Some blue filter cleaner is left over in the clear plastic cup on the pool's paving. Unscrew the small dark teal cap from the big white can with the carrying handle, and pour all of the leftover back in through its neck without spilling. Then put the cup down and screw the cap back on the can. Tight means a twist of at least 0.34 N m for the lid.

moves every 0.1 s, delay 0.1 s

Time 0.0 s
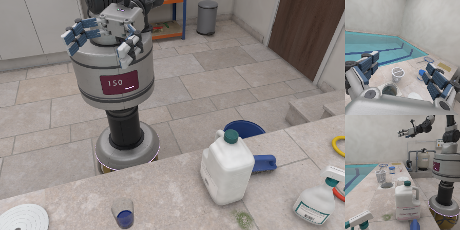C542 R457565372463516408407498537120e454489470

hold
R508505502501499499500
R521513506502497497500
R536523510501499487500
R546530513500504474500
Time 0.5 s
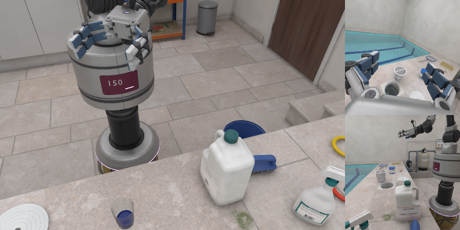C542 R463568374466518408406501535120e455489470

R548531514498510462500
R544529513496517454500
R539526512495522451500
R537525511494525452500
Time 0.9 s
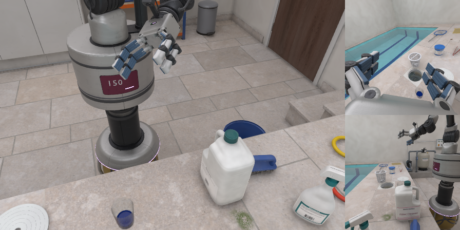C542 R481580379464533413428549549120e466493467

R535524511494527453500
R534523511494528454500
R533522510495530455500
R533522510495531457495
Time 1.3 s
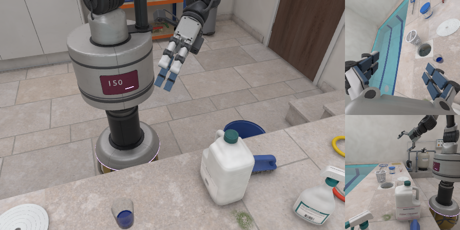C542 R495590384460552424495581558120e474497466

R533522510495533458500
R533522510496535459489
R532521510497536461500
R532521510498538463491
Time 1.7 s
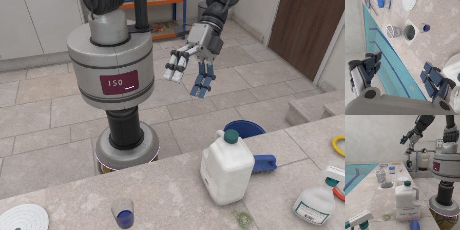C542 R509599388463570439565567537109e480501464

R532521510499539465500
R532521510500540466491
R531522510501542468500
R531522509502544470491
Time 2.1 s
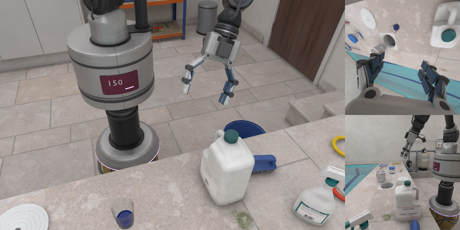C542 R522607392472585456596525489098e484505460

R530523509504545472500
R530524509505546474490
R528526509507547476500
R527529509508548478488
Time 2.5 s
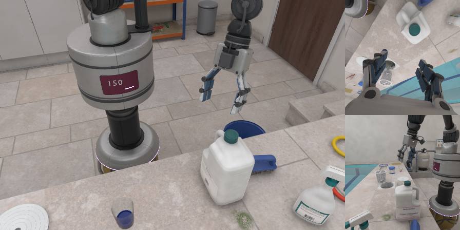C542 R534617396485596475573494432085e488511455

R526536508509548482500
R526544508511547485492
R520547507510537490500
R512543504508524495500
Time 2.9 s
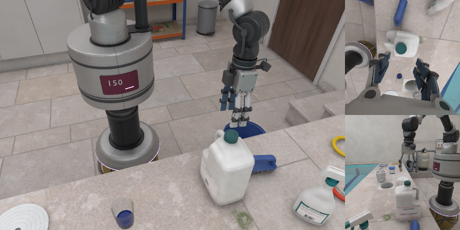C542 R546632399498600494514494401074e493521448

R505532503505511498500
R502520501502504500500
R500510500
R500503500500500500500
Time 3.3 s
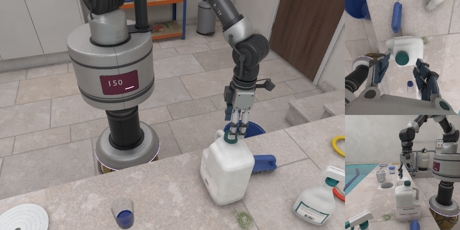C542 R548643400500600500498500400074e497531443

hold
R499500500
hold
R499502500500500500496
R499510500
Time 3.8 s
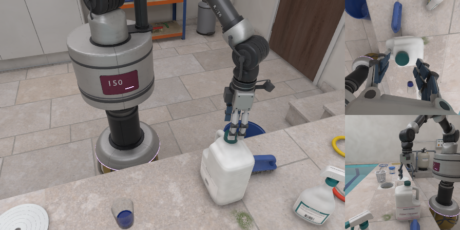C542 R548644400500600500498500400074e497531443

R498519501500500500486
R498522501
R499519501
R500510500
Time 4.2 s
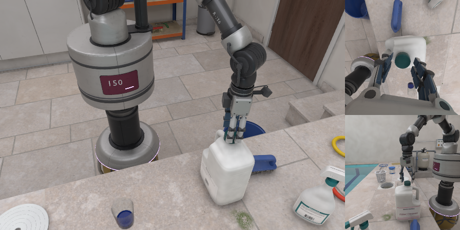C542 R547651401500600500498500400060e499535441

R500504500
hold
R500500500500500500460
R500500500500500500460
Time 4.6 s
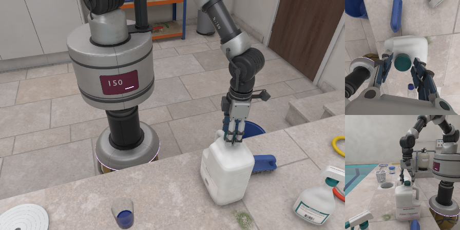C542 R547653401500600500498500400060e499536441

R500500500500500500460
R500500500500500500460
R500499500500500500460
R500500500500500500490
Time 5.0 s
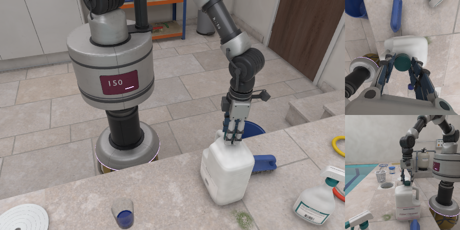C542 R547653401500600500498500400046e499536441

R500500500500500500490
R500500500500500500490
hold
hold
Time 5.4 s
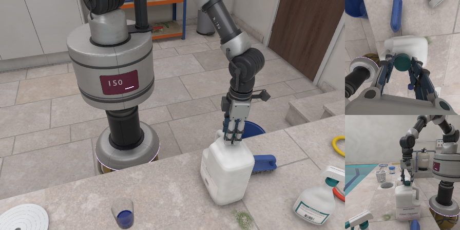C542 R547653401500600500498500400045e499536441

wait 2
R499506501
R498511501
R497516502
R497519502
R497520502500498501500
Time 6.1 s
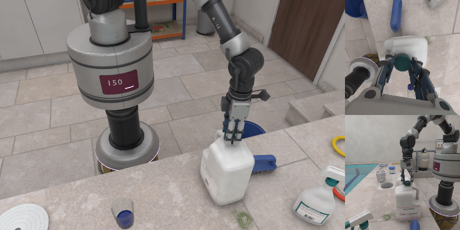C542 R547653401501600500498500400045e499536441

R497520502500496501500
R497520502500493501500
R497520502500489501500
R497520502500485502500
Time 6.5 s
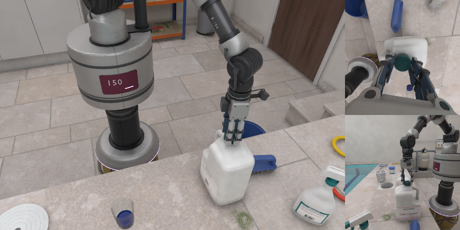C542 R547653401502600500502500400045e499536441

R497520502500483502500
R497520502500480502500
R497520502500476502500
R497520502500473502500
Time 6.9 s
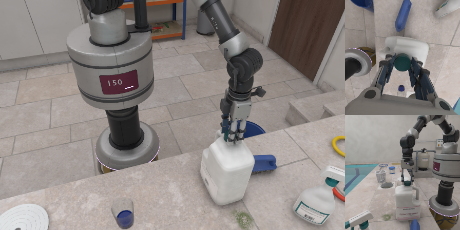C542 R547653401502600500524500403045e499536441

R497520502500473502500
R497520502500482502500
R497520502499492502500
hold
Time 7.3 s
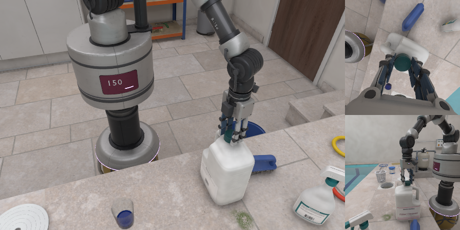C542 R547653400502600501550500414045e499536441

hold
R497518502500483502500
R498516501499466502500
R498513501499451501500
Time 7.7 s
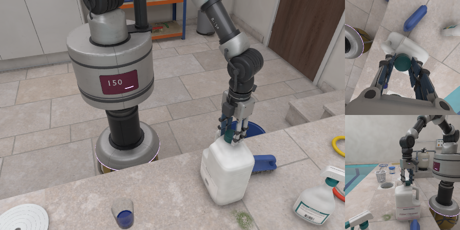C542 R547653400501600501563500422045e499536441

R499510501499443501500
R499508501499439501500
R499506501499439501500
R500505501499439500500
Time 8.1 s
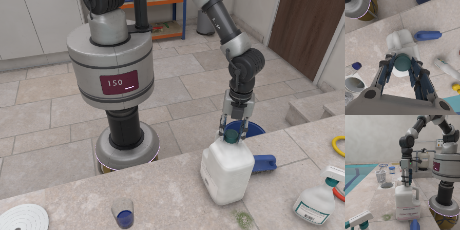C542 R547652400500600501600500498045e499537441

R500504501499439500500
R500503501499439500500
R500503501499439500500
R499503501500438500500
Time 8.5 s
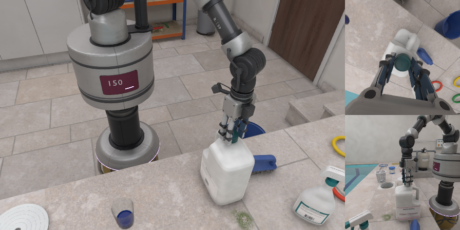C542 R548652400500600500576500565045e499537441

R499503501500438500500
R499503501500438500500
R499503502500439500500
R499503502500438500500
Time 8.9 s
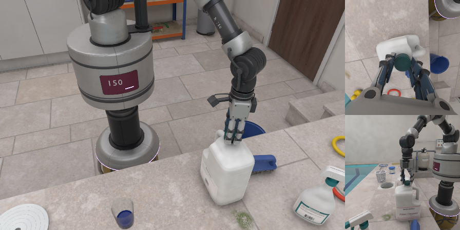C542 R548652401500600500501500600045e499537441

R499503502500439500500
R498503501500439500500
R498503501501438500500
R498503501501438500500
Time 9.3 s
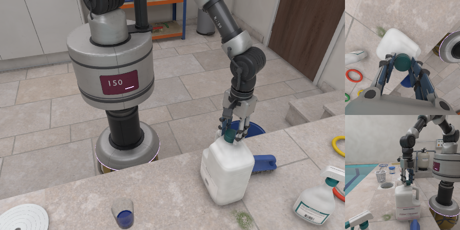C542 R548652401500600500426500567045e499536442

R498502501500439500500
R498502501501443500500
R498501501501450500500
R499501501501469500500
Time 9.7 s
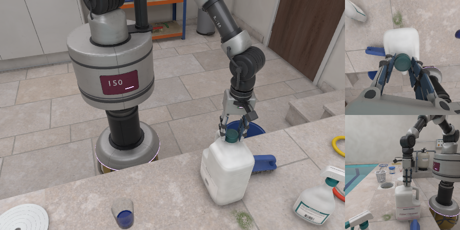C542 R547652401500600500400500493045e499536442

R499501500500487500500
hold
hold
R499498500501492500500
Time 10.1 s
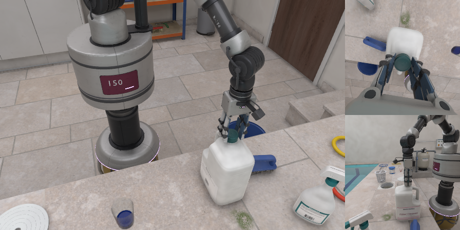C542 R547652401500600500403500474045e499535442

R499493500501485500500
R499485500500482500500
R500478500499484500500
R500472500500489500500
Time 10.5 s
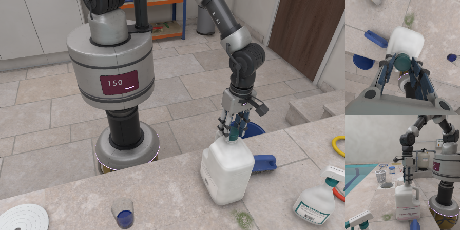C542 R547648401500600500410500456046e498534442

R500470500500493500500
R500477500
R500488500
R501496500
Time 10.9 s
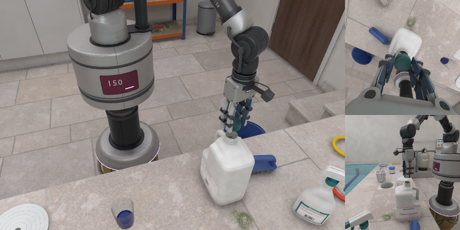C542 R547638401500600500414500448047e495527444

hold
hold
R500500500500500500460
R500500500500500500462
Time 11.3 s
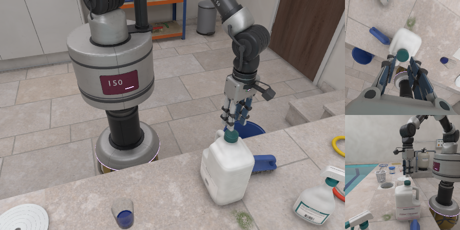C542 R547637401500600500414500449035e495527445

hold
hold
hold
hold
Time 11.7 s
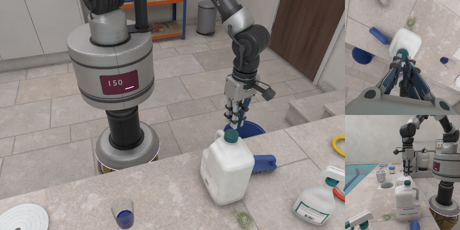C542 R547637401500600500414500449007e495527445

R500500500500500500540
R500500500500500500540
R500500500500500500540
R500500500500500500540
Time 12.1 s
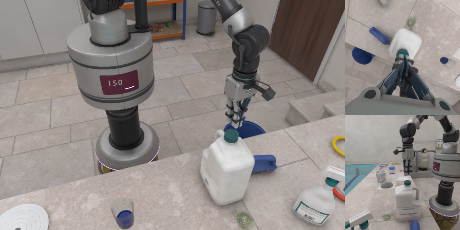C542 R547637401500600500414500449005e495527445

R500500500500500500540
R500500500500500500540
R500500500500500500540
hold
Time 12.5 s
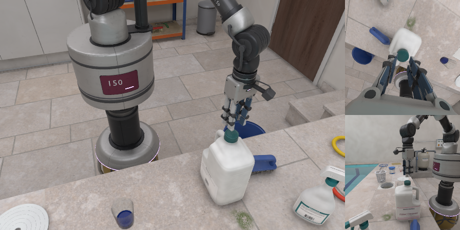C542 R547637401500600500414500449039e495527445

hold
hold
hold
hold
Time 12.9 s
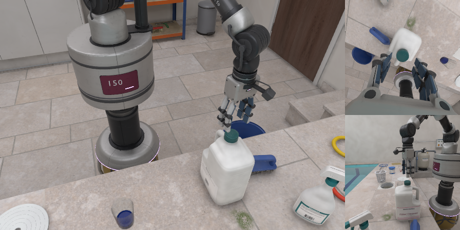C542 R547637401500600500414500449066e495527445

R500502500500502500500
R500509499500510500500
R500518499500520500500
R500525499500532500497
R500527499500538500494
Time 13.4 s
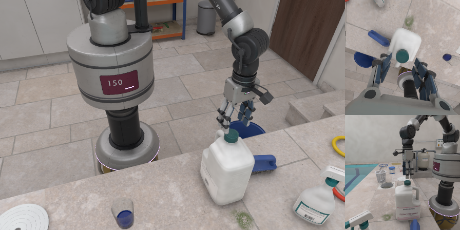C542 R547641401500600500408500460066e496529444

R500527499500530500500
R500523499500517500460
R500514500500507500460
R500505500500502500460
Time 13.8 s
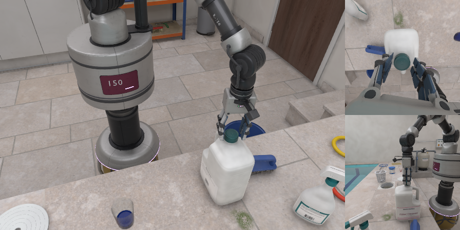C542 R547651400500600500400500500056e499535441

R500500500500500500460
R499500500500500500490
R499500500500500500490
R499500500500500500490
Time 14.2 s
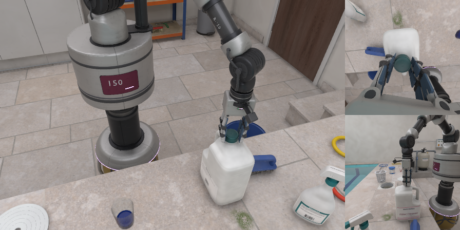C542 R547653400500600500400500502045e499536441

hold
hold
hold
R500501500500486500500
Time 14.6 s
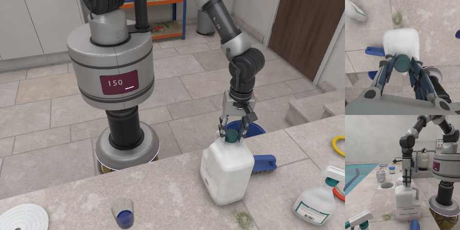C542 R547652400500600500400500502045e499536441

R499501500500473500500
R500498499500469500500
R501493499500473500500
R501484499500478500500
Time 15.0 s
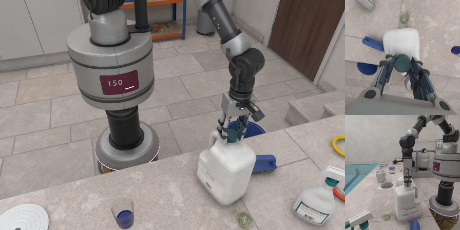C542 R547653400500600500405500470045e499536441

R501474500500483499500
R501465499499489499500
R500463500499493500500
hold
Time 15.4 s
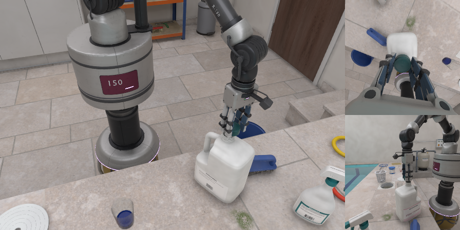C542 R547641400500600499414500449045e496529444

R500490500
R499499501501500500500
hold
hold
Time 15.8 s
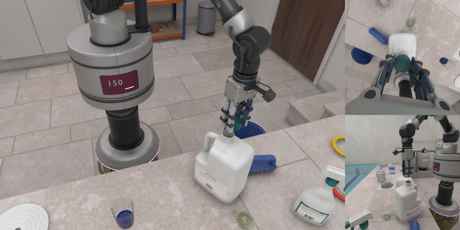C542 R547638400500600500414500448045e496527444

hold
R488500495500503500500
R473499490500506500500
R457497485500510500500
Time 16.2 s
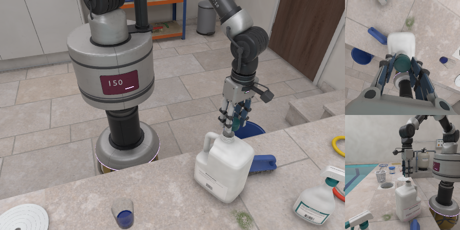C542 R544638399500600500413500450045e495527444

R447497482500513500500
R440501480500516501500
R438506479500517501500
R440516479500517501500
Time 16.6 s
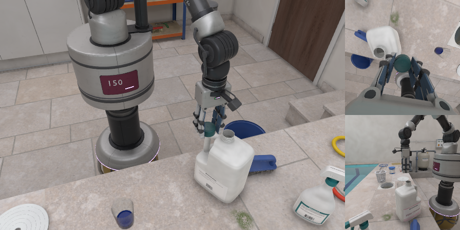C542 R520638391500600500404500470045e481519438

R443526481500517500500
R452540484500516500500
R462551487500514501500
R474560491500511501500
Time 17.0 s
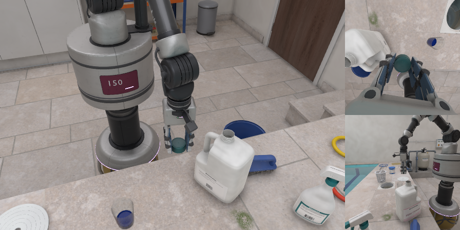C542 R501650385501600501400501490045e475522431

R485564494499508501500
R493566498499506500500
R498567499499505500500
R500568500
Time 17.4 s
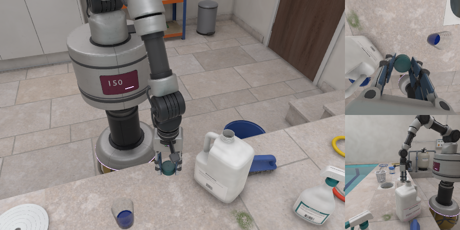C542 R495679382500600501400500503045e476544419

R501567500499502500500
R501567501
R501564500
R501556501
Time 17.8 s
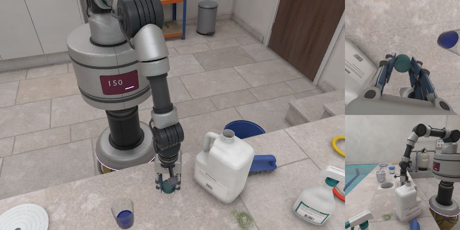C542 R495703382499600500400499505045e478562415

R501544500
R501529500
R501518500
R501508500
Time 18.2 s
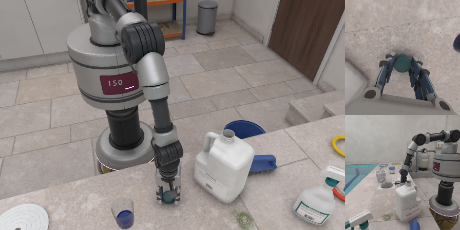C542 R495719382500600500400500504045e478581415

hold
hold
R500501500500500500515
R500498500500500500521
R500486500
